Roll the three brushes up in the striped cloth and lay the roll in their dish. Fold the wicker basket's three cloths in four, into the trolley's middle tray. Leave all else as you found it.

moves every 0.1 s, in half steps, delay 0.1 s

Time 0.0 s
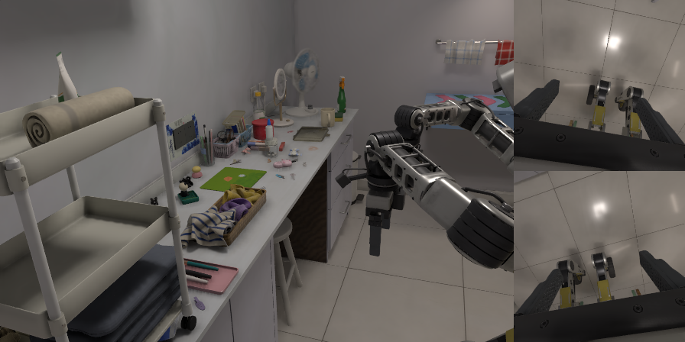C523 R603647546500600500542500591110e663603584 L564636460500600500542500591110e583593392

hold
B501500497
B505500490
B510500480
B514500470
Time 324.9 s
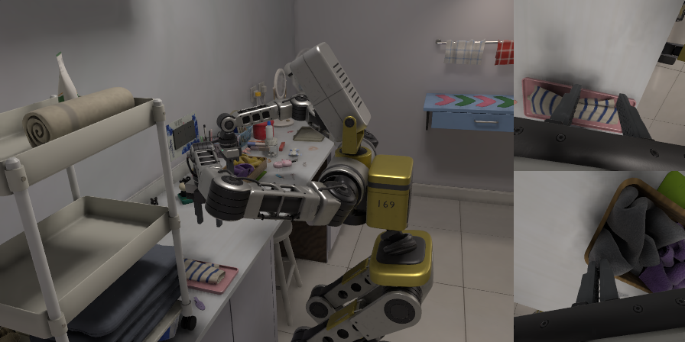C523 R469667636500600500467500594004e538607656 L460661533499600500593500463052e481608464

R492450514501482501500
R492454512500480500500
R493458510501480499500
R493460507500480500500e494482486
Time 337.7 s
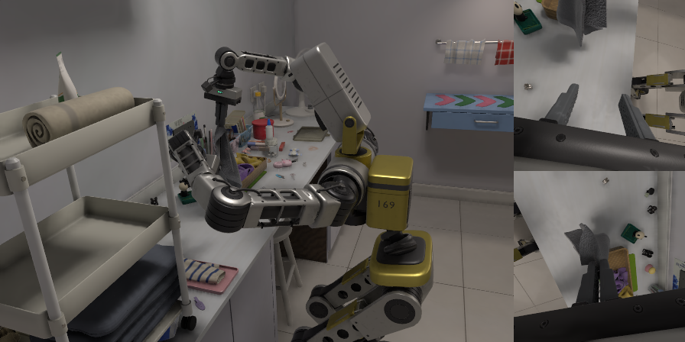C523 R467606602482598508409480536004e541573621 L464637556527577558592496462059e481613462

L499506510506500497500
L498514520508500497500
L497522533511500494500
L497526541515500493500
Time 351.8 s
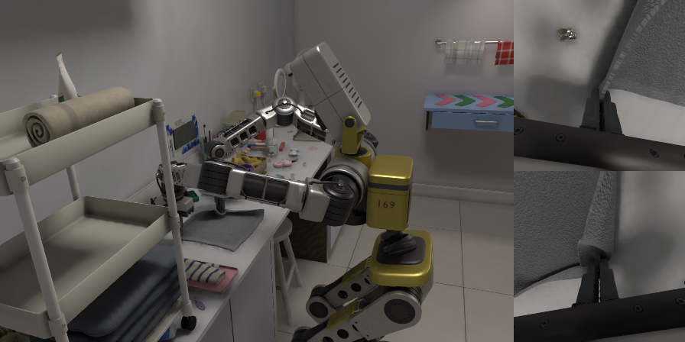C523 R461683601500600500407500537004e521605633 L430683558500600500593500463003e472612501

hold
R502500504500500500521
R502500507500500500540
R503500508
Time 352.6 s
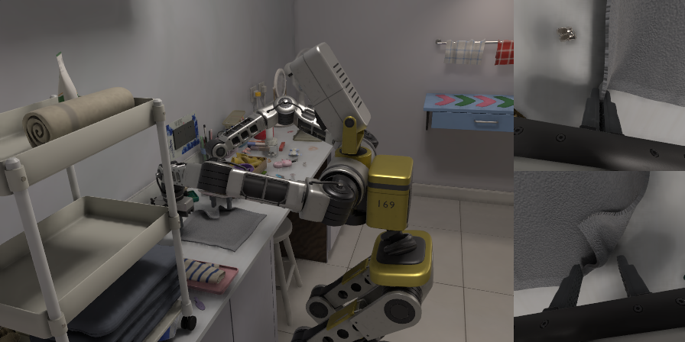C523 R462682604500600500407500537050e523605636 L430683558500600500593500463003e472612501

R499484516
R492478517
R489472520501500499497
R486468520
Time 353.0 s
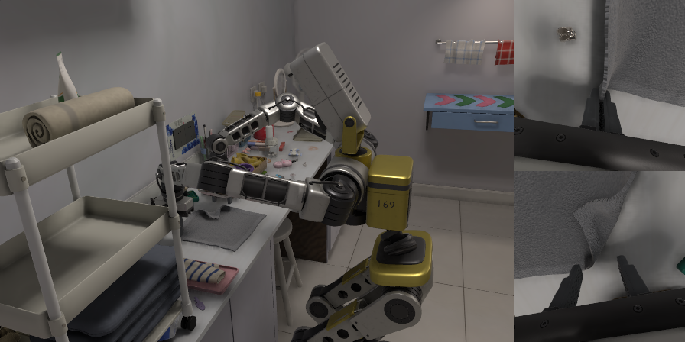C523 R462678608500600500407500537050e524603637 L430683558500600500593500463003e472612501

R483468517500500500493
R480468512
R480468506
R483474503
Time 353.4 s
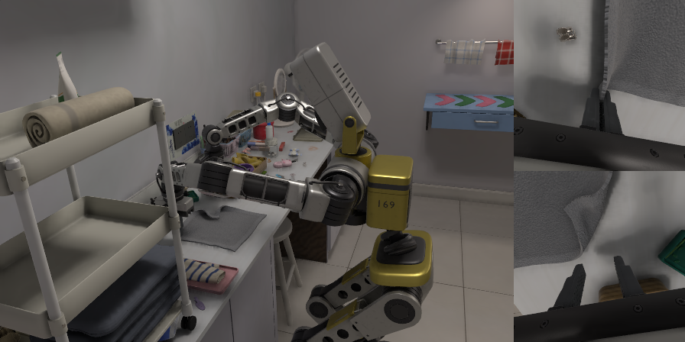C523 R458671612500600500407500537042e524602636 L430683558500600500593500463003e472612501

R489482503
R494492500
R497498500500500500497
hold
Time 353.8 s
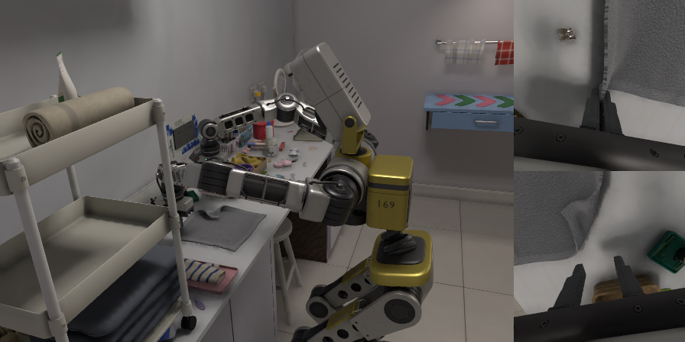C523 R455667612500600500407500537042e523602634 L430683558500600500593500463003e472612501

hold
hold
hold
R500502497501508501500e501492493
R501504493501514501500
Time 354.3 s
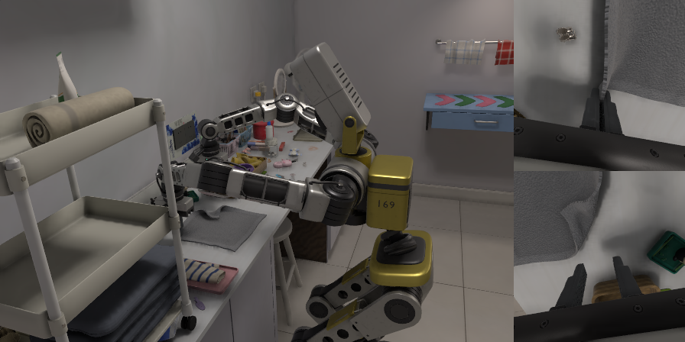C523 R455667612500600500407500538039e523602634 L430683558500600500593500463003e472612501

R501504487500522500500
R501506484500528500500
R500508483500530500500
R500508483500530500500e494508497
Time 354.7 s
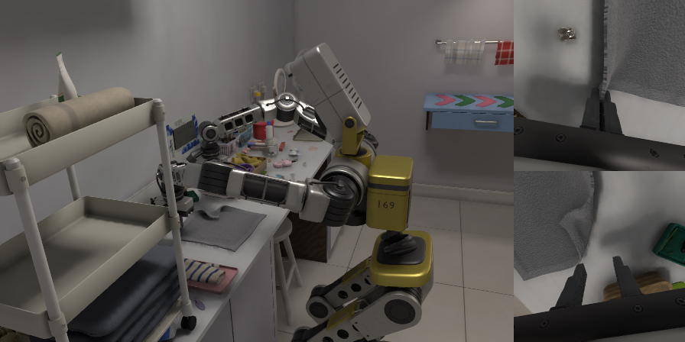C523 R455668609500600501416500554039e523601633 L430683558500600500593500463003e472612501

R500508483500532500500e496508499
R500508483500532500500
R500506483500530500500
R500508483500530500500
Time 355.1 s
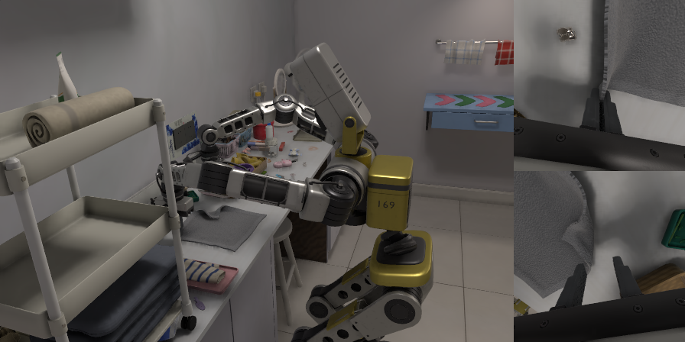C523 R455670606500600501431500573039e522602631 L430683558500600500593500463003e472612501

R500508483500530500500
R500508483500530500500
R500508483499532501500
R501508482499532501500
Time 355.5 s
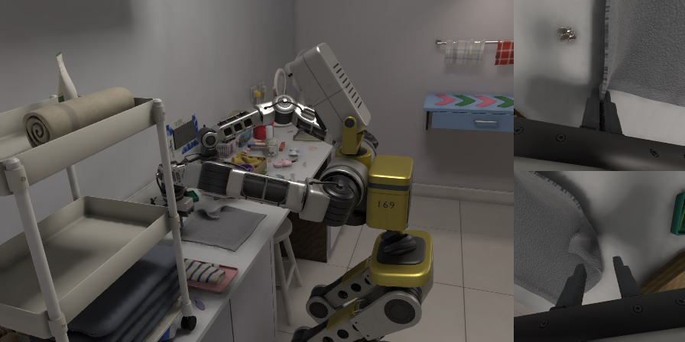C523 R455671602500600501450500587039e521602629 L430683558500600500593500463003e472612501

R501506482500530500500
R500506483500530500500e494506494
R500506483500530500500
R501508484500530500500
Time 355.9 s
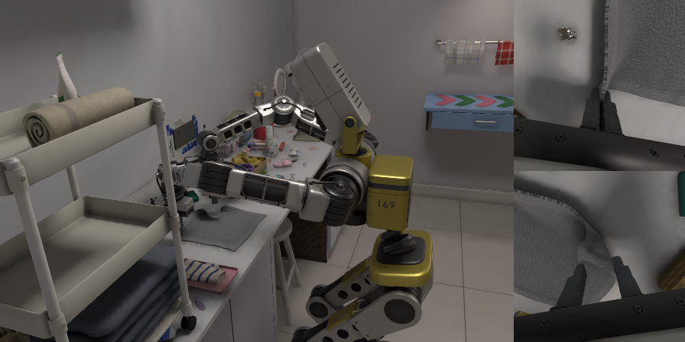C523 R455673598500600500472500596039e520603627 L430683558500600500593500463003e472612501

R500508483500530500500
R500510483500530500500
R501516482500532500500
R501522482500530500500
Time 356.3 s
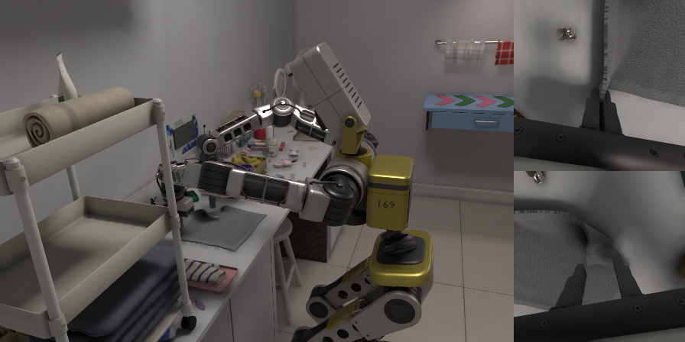C523 R455675594500600501496499600039e519603625 L430683558500600500593500463003e472612501

R500532486500518500500e491520497
R501538490
R500524494
R499508499
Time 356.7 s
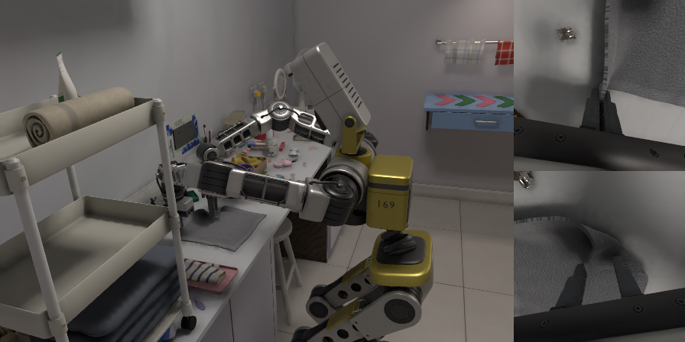C523 R456682591500600501507499600039e517607624 L430683558500600500593500463003e472612501

R499500501
hold
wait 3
R500508500499502501500
R500516500
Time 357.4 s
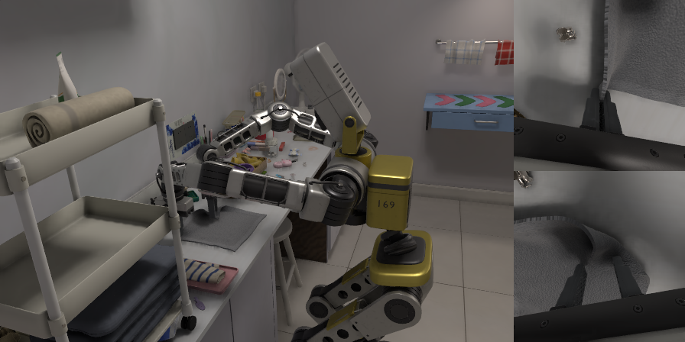C523 R455682591500600500507500600039e516607624 L430683558500600500593500463003e472612501

R500518500
R500516500
R500510500
R500504500499500499491
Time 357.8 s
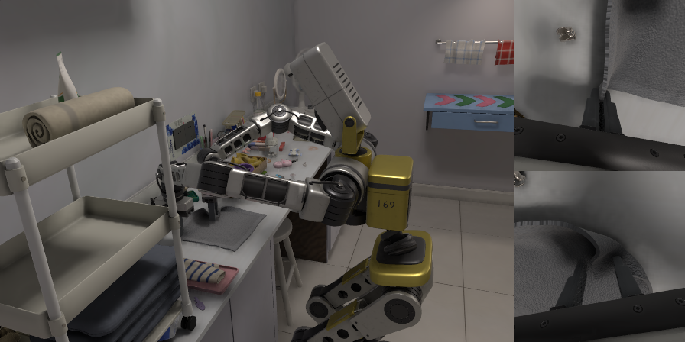C523 R455686591499600500508500600039e516609624 L430683558500600500593500463003e472612501

R500502503
R500502506500500500487
R500502506
R500500506500500500490
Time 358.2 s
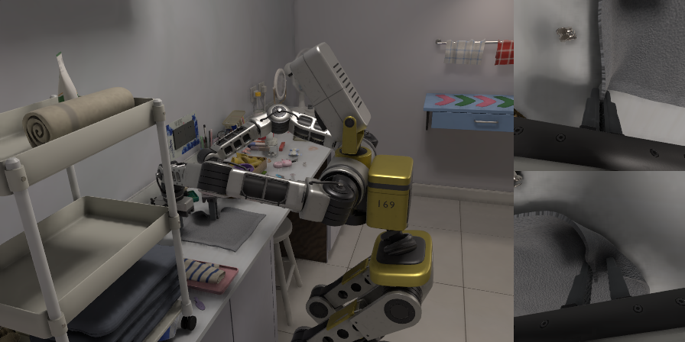C523 R455686592500600500508500600022e516609625 L430683558500600500593500463003e472612501

R502502507
R502502507500500500494
R500502508500500500494
R502502510
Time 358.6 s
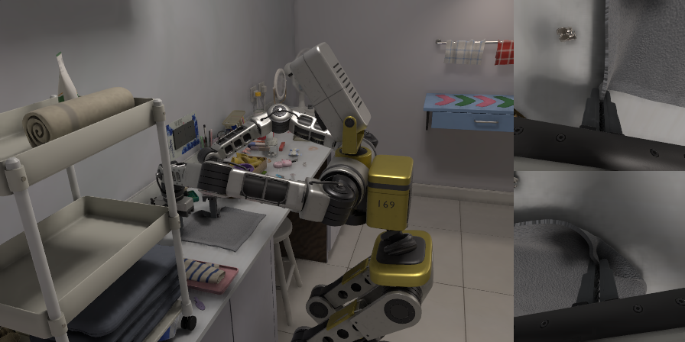C523 R456686593499600500508500600004e516609626 L430683558500600500593500463003e472612501

hold
R500500503
R500498500
R500498500
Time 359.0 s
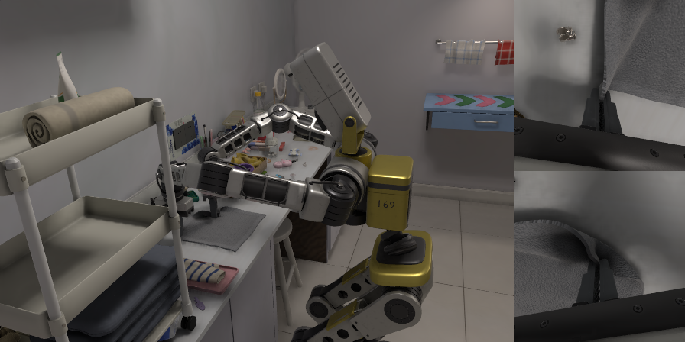C523 R456686595500600500508500600004e517609627 L430683558500600500593500463003e472612501

hold
hold
R502482504500488500500 L500498500
R502462510501476499500 L501494499
R503450514501472499500 L503490500500502500500
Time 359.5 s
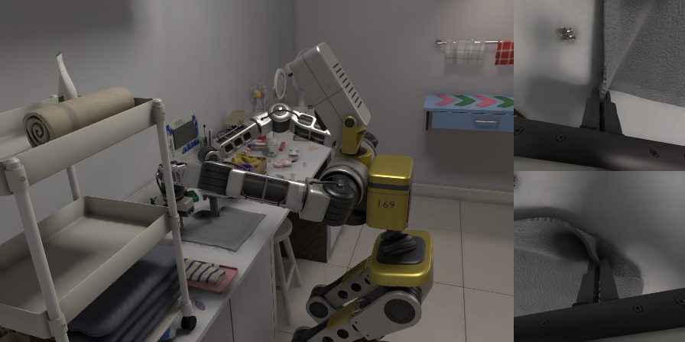C523 R456684595500600500504500600004e517609627 L430683558500600500593500463003e472612501

R505448515500474500500e516474510 L504488498
R502460516500474500500 L506488500
R503478511500474500500 L506488500500502500500
R502488510500474500500 L503488500
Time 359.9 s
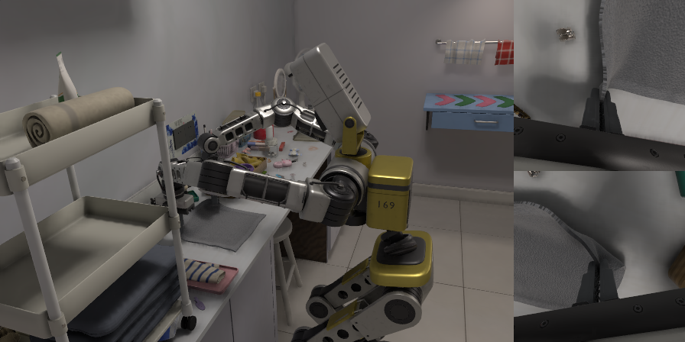C523 R457674598500600500484500599004e520604629 L431680557500600500593500462003e472611500

R502490510500474500500 L504488498
R502492507500474500500 L504488498500502500500
R502494507500474500500 L504488498
R502494507500474500500 L503488500
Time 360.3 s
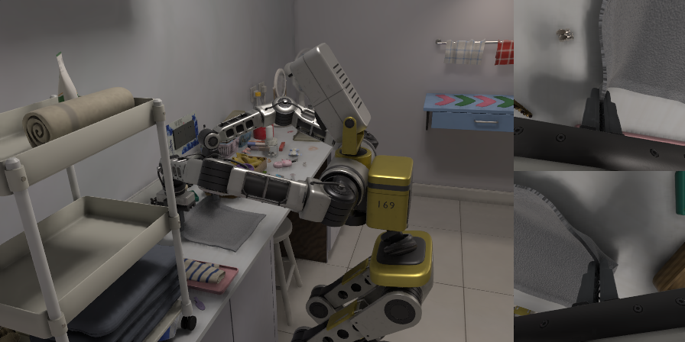C523 R457672600500600500464500593004e521604631 L432677557500600500592500461003e473609499

R503494508500474500500 L504488501500502500500
R503496508500474500500e504494504 L506486500
R500496508500474500500 L504486498
R500494506500474500500 L504488498
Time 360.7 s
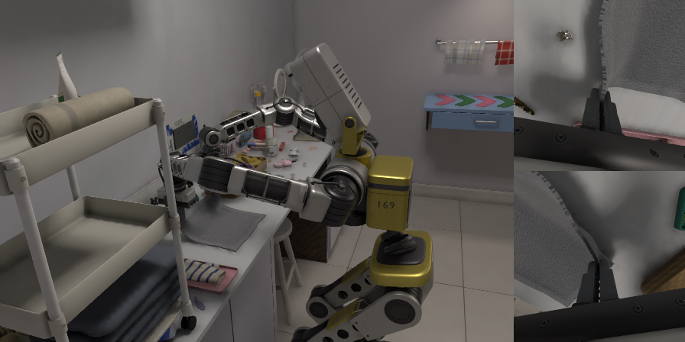C523 R457670602500600500446500584004e522604633 L433675557500600500592500460003e473608498

R502496507500474500500 L504490501500502500500
R502496507500474500500 L504488501
R502494510500474500500 L504486498500502500500
R502494510500474500500 L504488498e504486501
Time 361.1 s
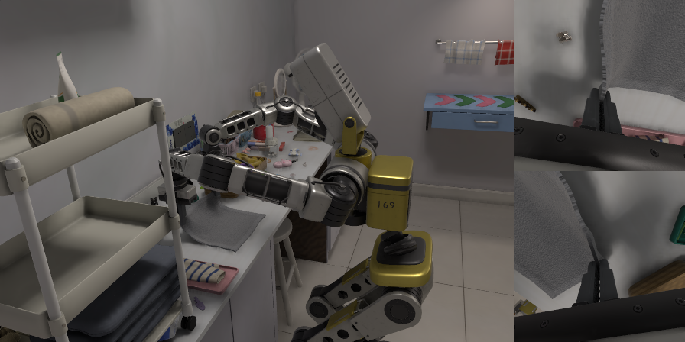C523 R458669603500600500430500572004e522605634 L434672557499600500592501460003e473606498

R502496507500474500500 L506488500499502499500
R502496507500474500500 L504488501
R502496507500476500500 L503488500500502500500
R502496504500476500500 L503490500
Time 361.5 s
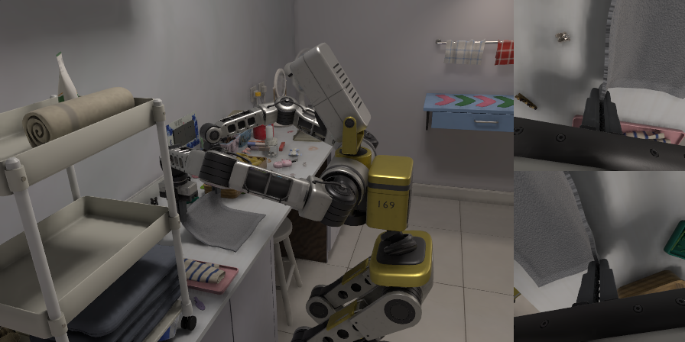C523 R458668605500600500417500556004e523605636 L435669557500600499591500459003e474604498

R502496504500476500500 L503492500
R500498503500484500500e501494499
hold
hold
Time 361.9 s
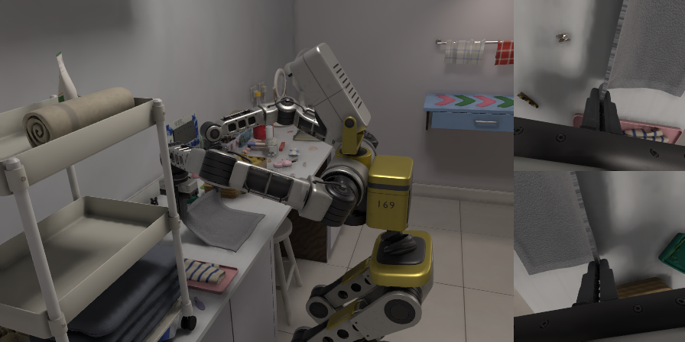C523 R458667606500600500409500542004e523605637 L435667557500600500591500458003e475603497

hold
hold
R510494498503500503500 L510496496501502501500
R520486494504500504500 L520492491504502504500
R529480489504500507500 L529488487504500507500
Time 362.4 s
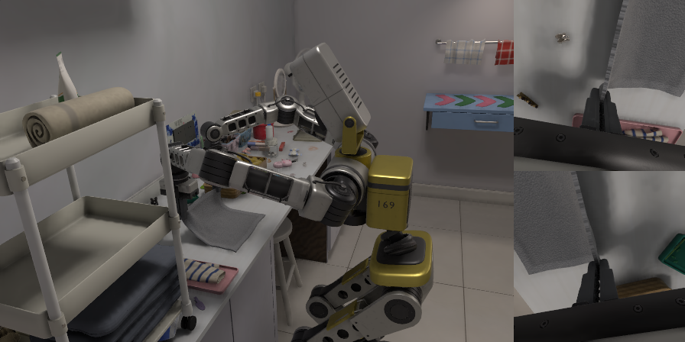C523 R459667606499600500409499542004e524604637 L436667557499600500591501458003e475603496

R535480489504500510500 L534490485506500508500
R539482488505500513500 L538492484506500511500
R539488485505500513500 L538494481506500511500
R541494486507500513500 L536498482505500513500e517480459
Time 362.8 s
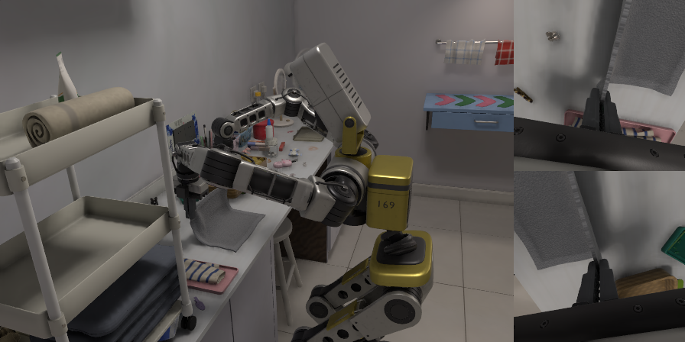C523 R466663604492600504410491542004e530598642 L443665554492600504590509458003e477599486

R541500486507500513500 L536502482506500514500e519482460
R545508485506500514500 L539506482506500514500e519488457
R546514483507500515500 L541512481507500515500e519492460
R546520483507500515500e521476498 L538518481507500515500e516494463
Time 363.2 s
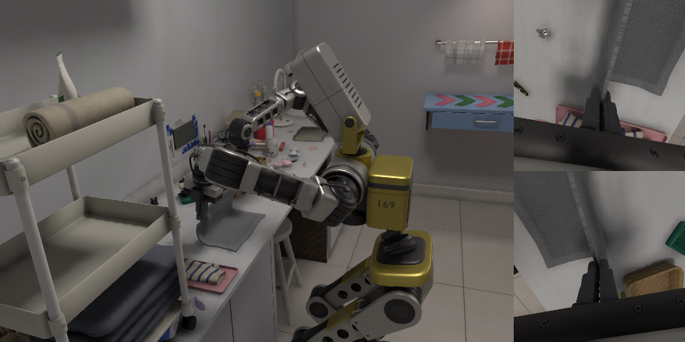C523 R476663600481598509411479541004e536593645 L452665550482598509589520459003e481596477

R543524483507500515500 L538520481507500515500
R541526486507500513500 L536522482506500514500e506512467
R538530486507500513500 L532524484506500514500e499524469
R534534488507500513500 L528530485506500514500
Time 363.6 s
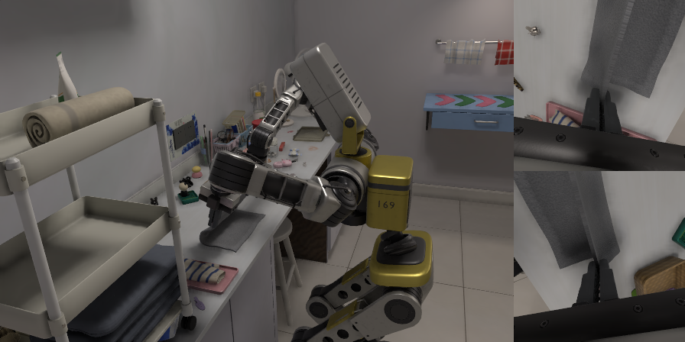C523 R485668596470594514414467539004e540589644 L461670546470594514586533460003e484596470

R529540489506500511500 L527534487505500513500
R528548491506502511500 L524538487506500511500e493530487
R527550492507502510500 L521542487506500511500e487544485
R520544494506500508500 L517538488504500510500
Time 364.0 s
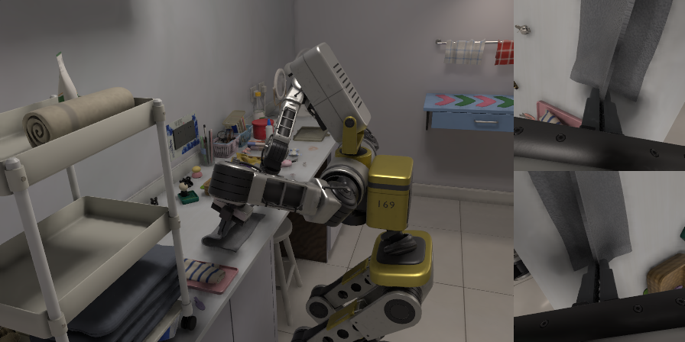C523 R492676593460590518418457538004e537588640 L467677544462590519582543462003e483601466

R513536498503500506500 L511528494
R507522501 L504516496500498503500
hold
hold
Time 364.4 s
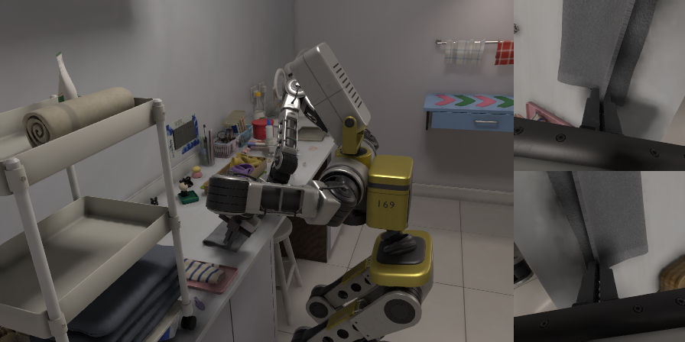C523 R495683592456588519420452537004e532591637 L470683542457588521580548463003e481606465

hold
R499502501504502498507 L496500499499498501510
R497500503504502498519 L494500500497498503520
R494498500
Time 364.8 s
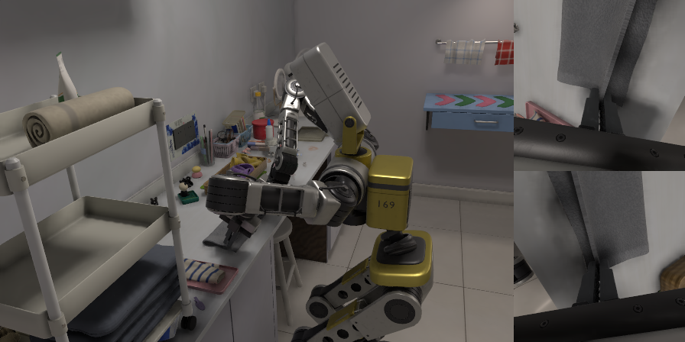C523 R495684592456588520420452537008e532591636 L470683542457588521580548463013e481606466

R494496500501500499508 L496498502497500500508
R496496502500500497500 L496496502497500497500
R497494500497500494500 L499494501497500494500
R507492496494500492500 L507490498497500492500
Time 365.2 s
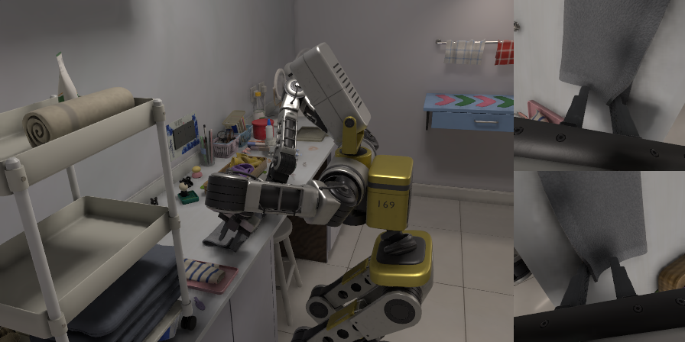C523 R495683593458588521420453537031e532590636 L469682542457588519580547463031e481605467

R515488493494500489503 L515488493494500489503
R521480490493502482500 L521480490491500483500
R521474490491502478500 L520474491490500479500
R511464494490500476500e525492521 L511464494488500475500
